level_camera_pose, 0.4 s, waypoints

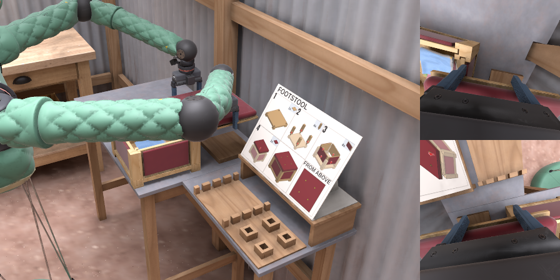R 51 896 1508, 3 100 -6, -88 0 -47, 98. L -92 897 1772, -1 100 2, 88 0 48, 100. Base. Camera 1103, 0 53 85, 100 -1 0
R513724627503600494412500453098 L477724693499600502588500548100 B500500500

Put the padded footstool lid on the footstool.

R500724624503600495413500452098 L466724687500600500588500548100
